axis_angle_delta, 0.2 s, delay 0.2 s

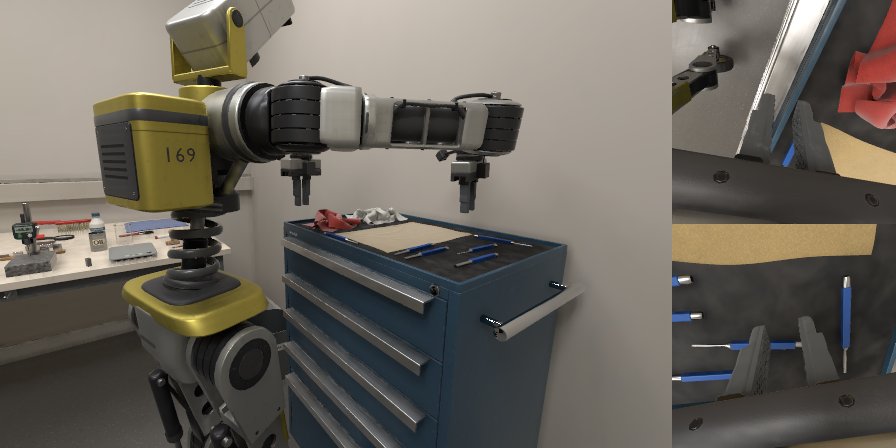R 552 -328 493, 9 -2 -100, 99 -10 9, 26. L 359 79 494, 0 0 -100, 99 -14 0, 17. Base. Camera -308 -557 614, 78 60 -20, 61 -79 0

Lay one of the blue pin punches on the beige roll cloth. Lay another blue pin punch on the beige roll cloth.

right position: 4.5 -3.8 -2.4; rotation: -0.07 -0.67 -0.74 4.5
left position: 1.4 -6.7 -2.5; rotation: -0.03 -0.11 -0.99 4.3
base: 0.0 0.0 0.0
